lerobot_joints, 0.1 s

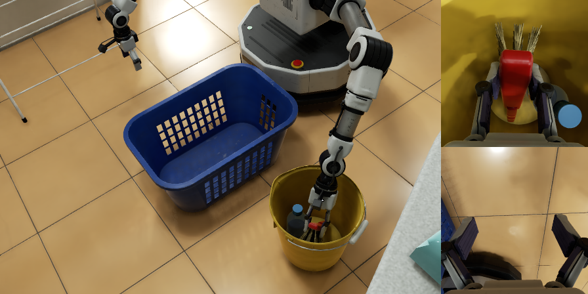R joints 119 0 67 0 -51 0, 679 -248 294, 0 0 -100, 0 -100 0, 96. L joints 119 56 77 -103 -7 71, 575 706 197, 50 28 -82, 48 -88 -1, 35. Torso joints 21. Camera 1088 1188 1467, -29 -57 -77, -82 56 -11
{"right_j1.pos": 118.6, "right_j2.pos": 0.0, "right_j3.pos": 67.2, "right_j4.pos": 0.0, "right_j5.pos": -51.3, "right_j6.pos": 0.0, "right_grip.pos": 100, "left_j1.pos": 119.3, "left_j2.pos": 55.7, "left_j3.pos": 76.5, "left_j4.pos": -103.3, "left_j5.pos": -7.5, "left_j6.pos": 70.5, "left_grip.pos": 36, "t1.pos": 20.6}

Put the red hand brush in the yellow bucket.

{"right_j1.pos": 118.7, "right_j2.pos": 0.0, "right_j3.pos": 67.2, "right_j4.pos": 0.0, "right_j5.pos": -51.4, "right_j6.pos": 0.0, "right_grip.pos": 100, "left_j1.pos": 119.3, "left_j2.pos": 55.9, "left_j3.pos": 76.9, "left_j4.pos": -108.5, "left_j5.pos": -7.4, "left_j6.pos": 75.4, "left_grip.pos": 65, "t1.pos": 20.5}
